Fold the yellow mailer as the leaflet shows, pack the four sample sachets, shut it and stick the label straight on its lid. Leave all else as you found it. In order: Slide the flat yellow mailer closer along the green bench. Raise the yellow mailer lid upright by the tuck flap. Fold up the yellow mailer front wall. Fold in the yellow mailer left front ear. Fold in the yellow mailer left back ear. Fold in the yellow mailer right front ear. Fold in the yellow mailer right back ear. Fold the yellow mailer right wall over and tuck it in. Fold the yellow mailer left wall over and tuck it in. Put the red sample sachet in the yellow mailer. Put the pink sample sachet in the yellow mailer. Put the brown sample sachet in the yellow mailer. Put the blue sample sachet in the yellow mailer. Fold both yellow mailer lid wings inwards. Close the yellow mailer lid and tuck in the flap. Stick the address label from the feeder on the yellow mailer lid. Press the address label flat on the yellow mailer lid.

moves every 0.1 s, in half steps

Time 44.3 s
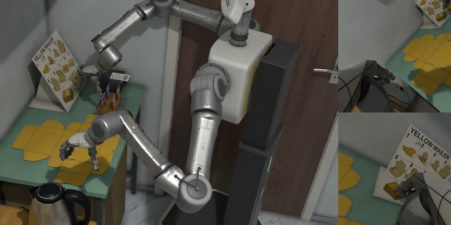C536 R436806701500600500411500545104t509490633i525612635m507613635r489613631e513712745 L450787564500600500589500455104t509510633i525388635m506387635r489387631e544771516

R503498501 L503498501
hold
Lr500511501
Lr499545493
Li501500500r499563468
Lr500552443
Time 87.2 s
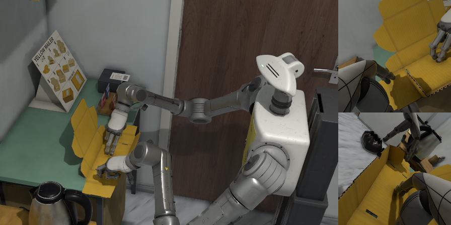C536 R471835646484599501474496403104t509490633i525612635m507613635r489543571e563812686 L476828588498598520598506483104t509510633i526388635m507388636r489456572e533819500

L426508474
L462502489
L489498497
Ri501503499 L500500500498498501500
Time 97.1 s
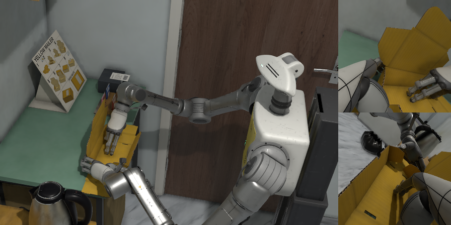C536 R471835646485599500474496404104t509490632i526609636m507613635r489543571e562812686 L469828609524545586597497474104t506539615i524358611m507357612r489357609e546830506

L519496501500486500500
L507498501500494500500i501500501
Lt500501499
hold
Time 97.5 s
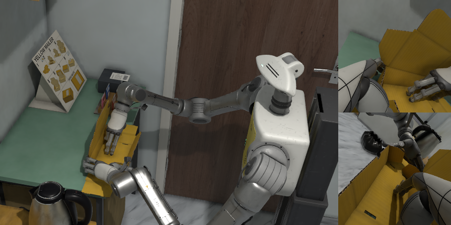C536 R471835646485599500474496404104t509490632i526609636m507613635r489543571e562812686 L470828609520545587598497479104t506539615i524358612m507357612r489357609e551833508

Lt500500499i501501501m500502501r500501501
Ri502489503 Lt500497502i501505505m500505505r500505505
Lt501493505i500508508m500508508r500508508
Ri502489502 L498500501t501492508i501508507m500510509r500510509
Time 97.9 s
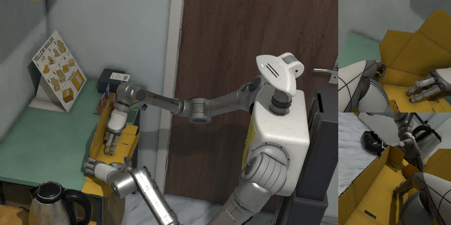C536 R471835646485599501474497404104t509490632i526608636m507613635r489543571e562812686 L470828609520545587598497479104t506536617i524362617m507363619r489363615e551833508

Ri502490502m500499500 L496500502t501488509i501499498m500511509r500511509
Ri502491502 L495500503500498500500t501489507m500500499r500511508
Ri502491502 L492500502t501488506r500503502
L492502502500498500500t501489506r500498498
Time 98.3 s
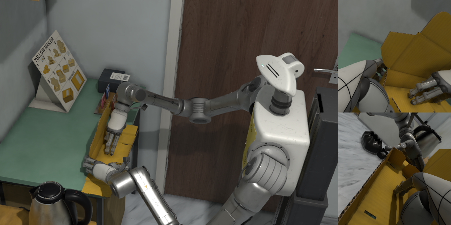C536 R471835646485599501474497404104t509490632i525608636m507612635r489543571e562812686 L468827608519545587598497480104t507526624i525359613m507365620r488371621e551833508

Ri502492502 L492502502500498500500i500501500m500501500
L492502502500496500500t499497502i500503502m500504502
L492502502t499502498
Ri502492501 Lt499502498m500502501
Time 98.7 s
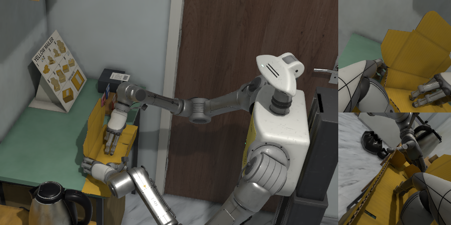C536 R471835646485599501474497403104t509490632i525609636m507613635r489543571e562812686 L467827608518545587598497481104t507526624i525362615m507367621r488368619e550833509

Ri502493501 Lt499499500r500501500
Ri502493501 Lt499498501m500501501
Lt499498501
Ri502491502 Lt499498501
Ri501489503 Lt499498501
Ri501488503 Lt499498501
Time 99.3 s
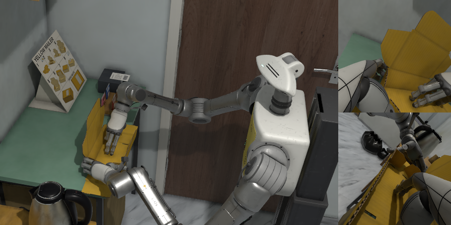C536 R471835647485599501474497403104t509490632i525609636m507612635r489543571e562812686 L467828608518545587598497482104t507527624i525362615m507368621r488369619e550833509

Lt499498501
Lt499498501
Lt499498501
L501500502t499498501
L503500501t499498501
Lt499498501
L503500501t499499501
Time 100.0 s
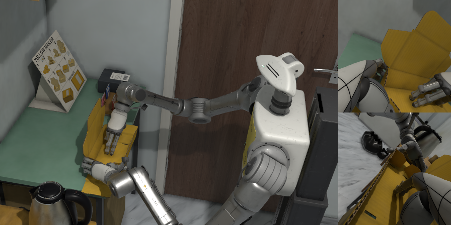C536 R471835646485599501474497403104t509490632i525609636m507612635r489543571e562812686 L467828608518545587598497482104t507527624i525362615m507367621r488369619e550833509

Ri502489502 Lt499499501
Lt499499501
Lt499498501i500501501
Lt499496502m500502501
Lt499495502i500502501
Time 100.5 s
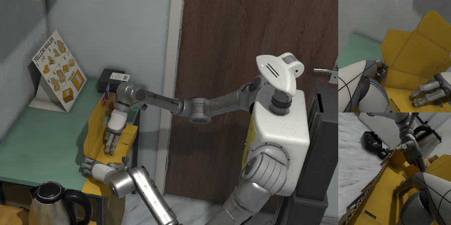C536 R471835646485599500474497403104t509490632i525609636m507612635r489543571e562812686 L467828608518545587598497482104t507527625i525362616m507367621r488369619e551833509

Lt499495502i500502501m500503501
Lt499497502
Lt499500500i500499500m500502501
Lt499501500i500499500
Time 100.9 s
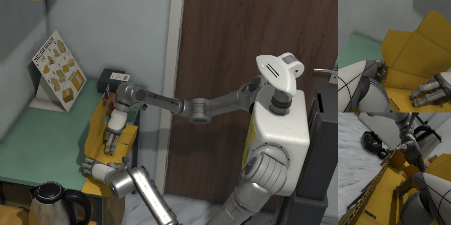C536 R471835646485599500474497403104t509490632i525609636m507612635r489543571e562812686 L467828608518545587598497482104t507525626i525363616m507368622r488369619e551833509

Lt499500500
Lt499497502i500501501
Lt499495502i500502501m500502501
L503500501t499495502i500503501m500503501
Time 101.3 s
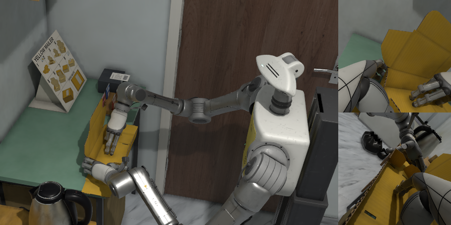C536 R471835646485599500474497403104t509490632i525609636m507612635r489543571e562812686 L467828608518545587598497482104t507526626i525364617m507368622r488369619e551833509

Lt498494502i500503501
L503500501t498494502i500502501m500503501
Lt498495502
L501500502500498500500t498497502
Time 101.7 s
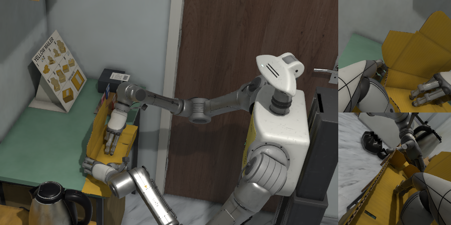C536 R471835646485599500474497403104t509490632i525609636m507612635r489543571e562812686 L468827608518545587598497481104t507522627i525366618m507369622r488369619e551833509

Lt498498501m499503501
Lt497498501
Lt497497501i500501501m500504502r500501500
Lt497496502
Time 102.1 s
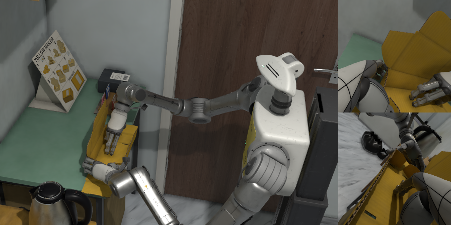C536 R471835646485599500474497403104t509490632i525609636m507612635r489543571e562812686 L468827608517545588598497482104t507521628i525366618m507369622r488369619e551833509

Lt497495502i500502502m500505502
Lt497494502i500503502m500505502
Lt498482503i500513509m500515508
Lt498481503i500513509m500515508
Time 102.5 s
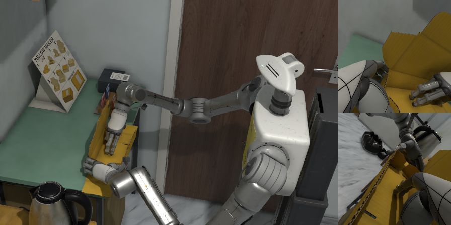C536 R471835646485599500474497403104t509490632i525609636m507612635r489543571e562812686 L468827608517545588598497482104t508516631i525372622m507373625r488370619e551833509

Lt497484502i500511507m500514507
Lt496487501i500508504m500513504
Lt496485501i500509503
Lt496484502i500509503
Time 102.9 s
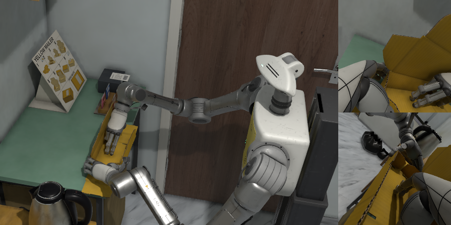C536 R471835646485599500474497403104t509490632i525609636m507612635r489543571e562812686 L467827608516545588599498484104t509511631i525376626m507376629r488370619e552834510

Lt496483502i500510503
Lt495482502i500510504m500513503r500501501
Lt495481502i500511504
Lt495480502i500512504
Lt495479503i500513505r500501501
Lt495477503i500514505m500514503r500502501
Lt494476503i500515505
Lt494475502r500502501
Ri501489502 Lt494474502i500516505
Lt494473502i499517505
Lt494472502i499518505m500515503r500501501
Lt494471502
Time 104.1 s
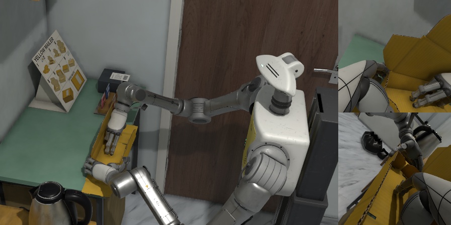C536 R471835646485599500474497403104t509490632i525609636m507612635r489543571e562812686 L467827608515545588599498484104t509510631i525377627m508376629r489374622e552834510

Lt494471502i500519506r500501501
Lt493471502r500502501
Lt493471502
Lt493471501r500502501
Lt493471501i499520505m499514502
Lt493471501
Lt493471502r500501501
Lt492471502
Lt492471502i500520506
Lt492471502r500502501
Lt492471502
Lt492471501m500513502
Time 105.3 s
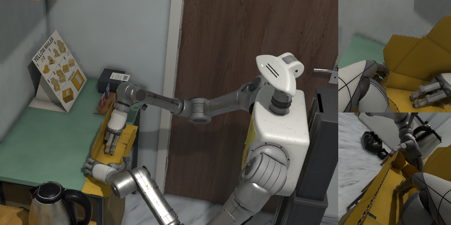C536 R471835646485599500474497403104t509490632i525609636m507612635r489543571e562812686 L467827608515545588599498484104t509510631i526378627m508377629r489378625e552834510

Lt491470501i500521505r500502501
Lt491471501
Lt491471501i500521506r500503501
Lt490471501m500513502
Lt490471501r501503502
Lt490471501i499522506m500512502
Lt490472500r501505502
Lt489472500r500507502
Lt489472500
Lt489472500
Lt489472500i499523506r501506503
Lt488472500
Lt488473500m499511502r501508503
Lt488473500r501510503
Lt488473500
Lt488472500
Lt488472500
Lt488472500
Lt488472500r501510504
Lt488472500
R504494500504500498500 Lt488477500i499521506m500509501r502511504
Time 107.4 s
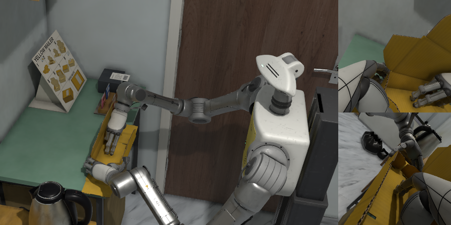C536 R471835646485599500474497403104t509490632i525609636m507612635r489543571e562812686 L467827608516545588599497484104t509510631i526378627m508376628r489379627e552834510

R504450500504502498500i502489503 Lt488480500i499518505r502512504
R507414501500506500500t500501501i502490502 Lt489482500i499516505m499508501
R512398500496514502500t500497500i500507499 Lt490484500i498514504r500510503
R516420500492522502500i499513497 Lt490485500i498513504r500509503
